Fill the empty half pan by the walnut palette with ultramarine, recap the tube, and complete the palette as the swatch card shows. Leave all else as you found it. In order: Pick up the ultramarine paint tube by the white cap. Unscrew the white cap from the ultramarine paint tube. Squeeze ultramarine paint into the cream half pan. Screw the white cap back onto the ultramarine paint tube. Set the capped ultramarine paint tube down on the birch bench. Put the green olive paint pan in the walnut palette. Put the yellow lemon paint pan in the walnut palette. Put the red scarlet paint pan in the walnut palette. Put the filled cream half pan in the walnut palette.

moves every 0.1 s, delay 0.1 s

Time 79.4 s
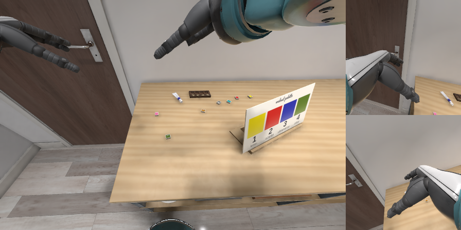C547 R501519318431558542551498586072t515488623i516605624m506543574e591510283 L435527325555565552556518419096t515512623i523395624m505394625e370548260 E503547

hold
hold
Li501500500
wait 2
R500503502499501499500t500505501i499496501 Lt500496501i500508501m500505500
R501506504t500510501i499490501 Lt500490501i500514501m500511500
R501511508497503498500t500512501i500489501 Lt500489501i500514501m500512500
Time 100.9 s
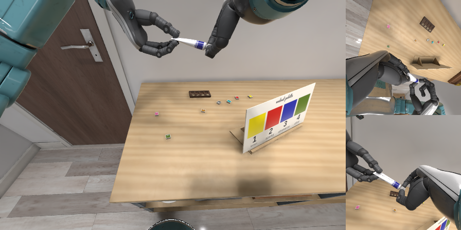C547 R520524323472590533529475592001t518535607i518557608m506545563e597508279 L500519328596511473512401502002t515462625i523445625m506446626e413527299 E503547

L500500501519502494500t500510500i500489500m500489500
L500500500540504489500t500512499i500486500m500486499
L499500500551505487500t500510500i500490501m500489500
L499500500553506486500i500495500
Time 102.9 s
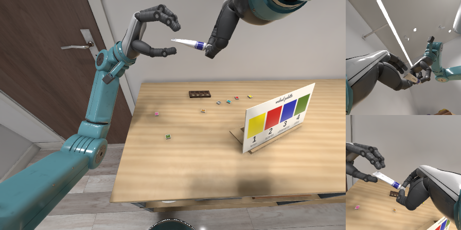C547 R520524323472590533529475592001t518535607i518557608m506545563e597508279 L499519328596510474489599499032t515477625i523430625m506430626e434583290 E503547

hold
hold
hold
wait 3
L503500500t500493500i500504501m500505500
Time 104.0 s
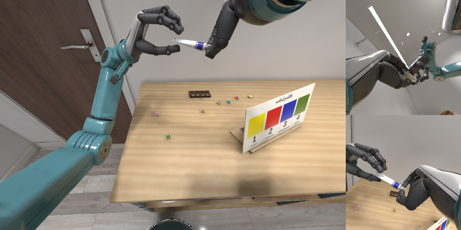C547 R520524323472590533529475592001t518535607i518557608m506545563e597509279 L503519327596511474490599506020t515470625i524435626m506436626e438581291 E503547

L513500496500500501500
L508501497t500501500i500501500
L505501499500500501500
hold
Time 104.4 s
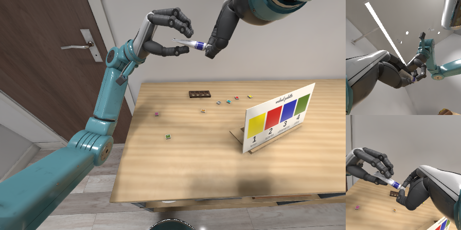C547 R520524323472590533529475592001t518535607i518557608m506545563e597509279 L507520326596513474488599506018t515469625i523437626m506437626e439580291 E503547

hold
hold
Lt500495500i500506500m500505500
hold
Lt500495500i500506500m500506500
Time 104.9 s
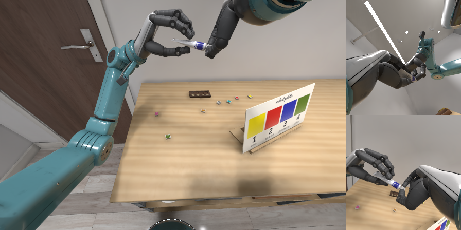C547 R520524323472590533529475592001t518535607i518557608m506545563e597509279 L507520326595514474488599506012t515467624i524441626m506440626e439580291 E503547

Lt500499500i500506500m500506500
Lt500501500i500501500m500506500
Li500501499m500506499
Lt500495499i500503499m500501499
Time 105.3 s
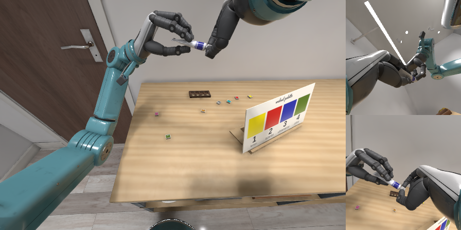C547 R520524323472590533529475592001t518535607i518557608m506545563e597509279 L507520326595514474488599506008t515468625i524444626m506446626e439580291 E503547

Li500504499
L500499500490498503500e485504497
L500500500470496508500e463508492
L500501500458494511500t501496499
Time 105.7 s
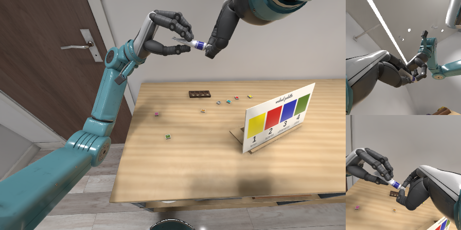C547 R520524323472590533529475592001t518535607i518557608m506545563e597508279 L507519326595514474482597487007t514466625i524445626m506445626e432582290 E503547

L500500499456494511500
L501500499459494510500e439472497
L500500499464495509500
L500500499468495508500
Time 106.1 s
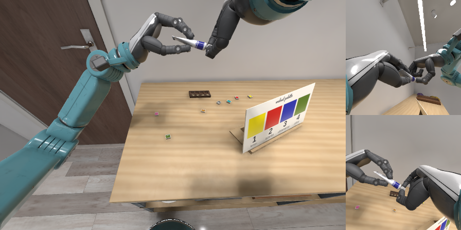C547 R521524323472590533529475592001t518535607i518557608m506545563e597509279 L508520326595514474471569434006t514466625i524445626m506445625e407572289 E503547

L501500499470496508500
L500500500473496507500e465429497
L499500500475496506500e479440496
L500499500476497506500
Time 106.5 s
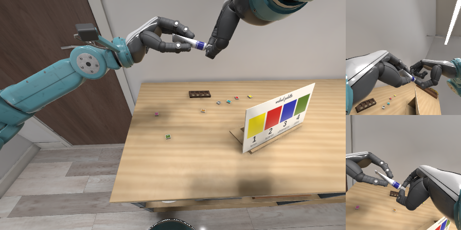C547 R521524323472590533529475592001t518535607i518557608m506545563e597509279 L507520326596513474471535411006t514466625i524445626m506445625e392545288 E503547

L500499501476497507500e500488501
L500499501472496508500
L500500501462494510500
L500499500454493512500
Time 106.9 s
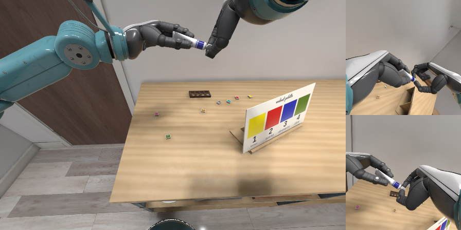C547 R520524323472590533529475592001t518535607i518557608m506545563e597508279 L507520326595513473473499404006t514466625i524445626m506445626e392541288 E503547

L501499500451493513500e514468508
L501500500450493514500
L500500500451493514500
L500500499451493514500
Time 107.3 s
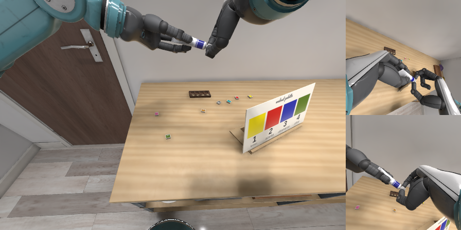C547 R521524323472590533529475592001t518535607i518557608m506545563e597508279 L507520326596513474490432428006t514466625i524445626m506445625e398529291 E503547

L500500500451494513500e530478511
L501500500451494513500
L501500500451493514500
L501500500460494511500
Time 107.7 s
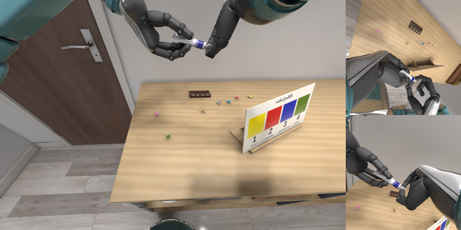C547 R521524323472590533529475592001t518535607i518557608m506545563e597508279 L507520326596513474514401500006t514466625i524445626m506445625e414519297 E503547

L501500501479497506500
hold
L500500500
hold
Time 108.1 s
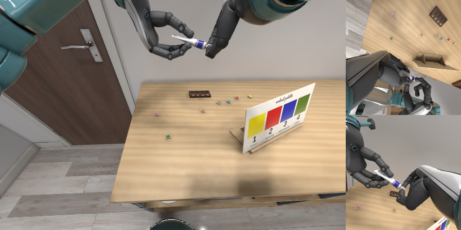C547 R521524323472590533529475592001t518535607i518557608m506545563e597508279 L507519326596514474519404519006t514466625i524445626m506445625e418518298 E503547

hold
hold
hold
hold
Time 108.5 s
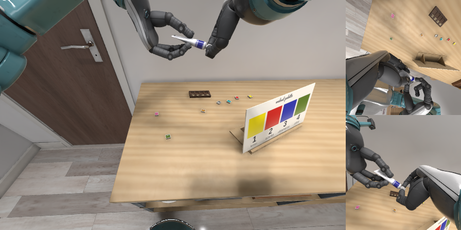C547 R521524323472590533529475592001t518535607i518557608m506545563e597508279 L507519326596514474519404519006t514466625i524445626m506445625e418518298 E503547

hold
hold
L499500500
L498500501
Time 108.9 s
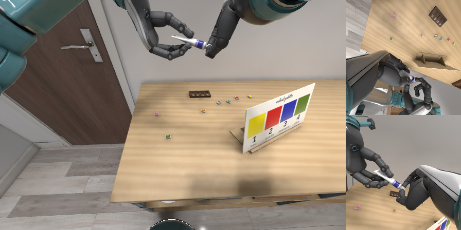C547 R520524323472590533529475592001t518535607i518557608m506545563e597508279 L507519326596514474519404518006t514466625i524445626m506445625e418518298 E503547

L495499502
L491499503
L487499505501500500500
L484501507503501500500
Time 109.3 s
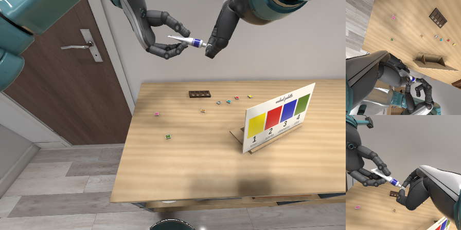C547 R520524323472590533529475592001t518535607i518557608m506545563e597508279 L504519327596514474519403518006t514466625i524445626m506445625e417518298 E503547

L485504511507502501500
L488507515510502503500
L493511518514503504500
L498514519517504504500
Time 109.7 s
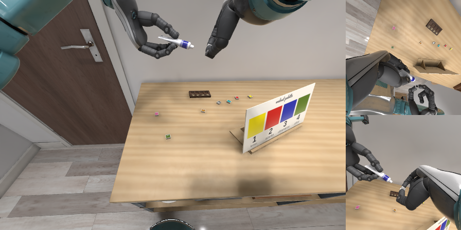C547 R520524323472590533529475592001t518535607i518557608m506545563e597508279 L498522333594521473522403503006t514466625i524445626m506445625e416518297 E503547

L501516519518505504500e504497501
L503516518518505504500
L505516517519505505500
L507517517519505505500
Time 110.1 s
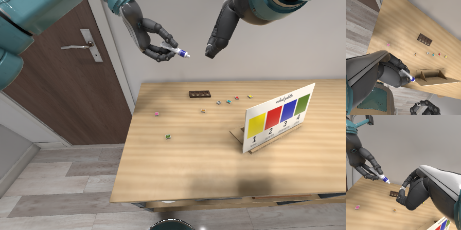C547 R520524323472590533529475592001t518535607i518557608m506545563e597508279 L499530341590534473527407476006t514466625i524445626m506445625e417518298 E503547

L509518516518505505500
L510518515518505505500
L512519515518505505500
L513519514517506505500
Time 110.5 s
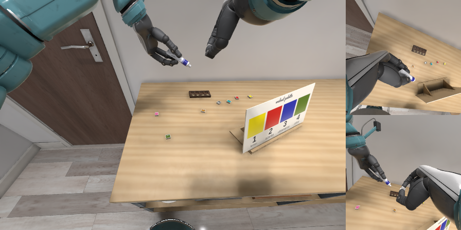C547 R520524323472590533529475592001t518535607i518557608m506545563e597508279 L503537347586545476530417453006t514466625i524445626m506445625e419519299 E503547

L515520513517506505500
L517519513518506505500
L520520511518506505500e510501503
L521521511517507505500
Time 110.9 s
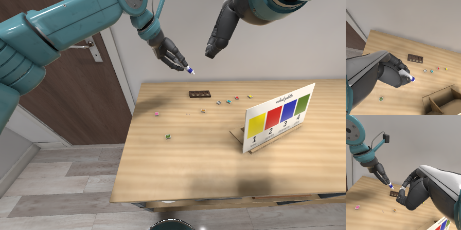C547 R520524323472590533529475592001t518535607i518557608m506545563e597508279 L509546353580557481530435431006t514466625i524445626m506445625e422522300 E503547

L523521510517507505500
L524522509517507505500
L527522508517508505500
L528523508516508505500
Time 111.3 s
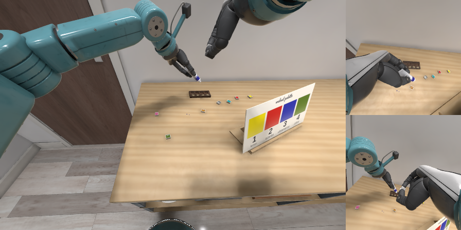C547 R520524323472590533529475592001t518535607i518557608m506545563e597509279 L521556358573568489525459412006t514466625i524445626m506445625e430524302 E503547

L531524507516508505500
L533524506517509505500
L535524504517509505500e528510502
L536525504516509504500e531510501
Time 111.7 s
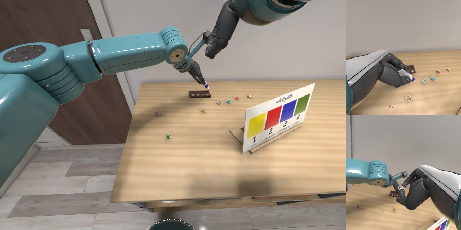C547 R520524323472590533529475592001t518535607i518557608m506545563e597508279 L534567361566575497514483402006t514466625i524445626m506445625e441529303 E503547

L536525503514509504500
L532525502513508503500
L523522501510505502500
L515519501506503501500e512521498
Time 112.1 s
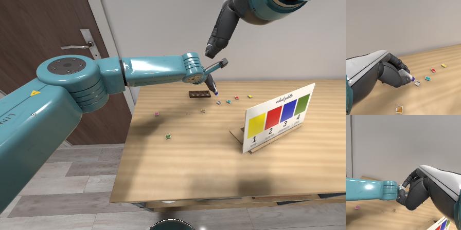C547 R520524323472590533529475592001t518535607i518557608m506545563e597508279 L546576361563578503504501400006t514466625i524445626m506445625e450533303 E503547

L507514500e505520499
L501509501501500500500e500514500
hold
hold
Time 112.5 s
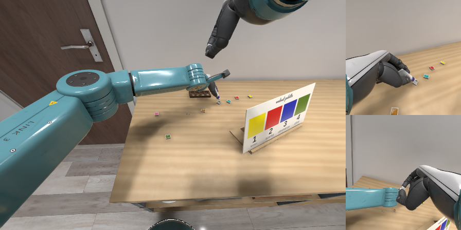C547 R520524323472590533529475592001t518535607i518557608m506545563e597508279 L549581362562578505502505400006t514466625i524445626m506445625e454541302 E503547

hold
hold
hold
hold
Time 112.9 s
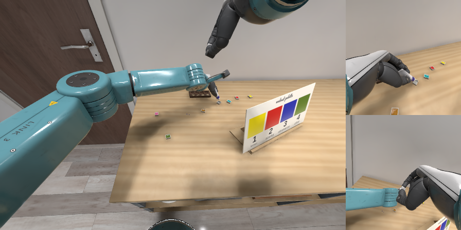C547 R520524323472590533529475592001t518535607i518557608m506545563e597508279 L549581362562578505502505400006t514466625i524445626m506445625e454541302 E503547

hold
hold
hold
L499500500
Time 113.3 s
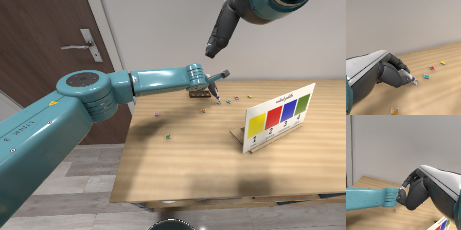C547 R520524323472590533529475592001t518535607i518557608m506545563e597508279 L549581362562578505502505400006t514466625i524445626m506445625e454541302 E503547

hold
hold
hold
L501502500
